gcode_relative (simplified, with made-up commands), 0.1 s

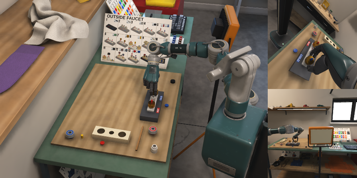R 530 -291 87, 0 0 -100, -38 93 0, 37, tips 15 20 124, 24 72 125, 6 71 125, -10 41 60, -22 41 54. Base. Camera -121 940 1152, 42 -67 -60, -85 -53 0

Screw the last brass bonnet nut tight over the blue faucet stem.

G91 G1 X-0.4 Y0.0 Z-0.2 A0.2 B0.2 C11.1 S37.6
M100 (ring) 0.0 1.9 -0.3
